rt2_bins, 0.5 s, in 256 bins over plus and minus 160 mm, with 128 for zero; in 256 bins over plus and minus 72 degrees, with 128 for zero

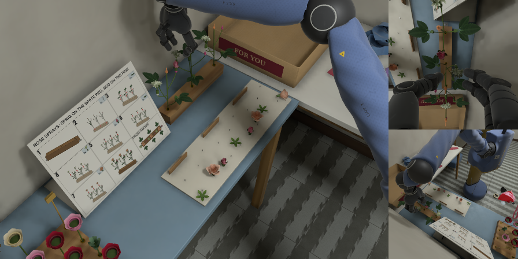R 399 -1103 248, -8 -13 -99, 50 -86 7, 43, tips 0 -33 177, 15 32 178, -15 32 178. Base. Camera 730 -60 1183, -22 -58 -78, -94 35 0

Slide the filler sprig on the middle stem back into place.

0 128 120 101 128 128 126 182 128 128 128 128 128 128 128 128 128 128 128 128
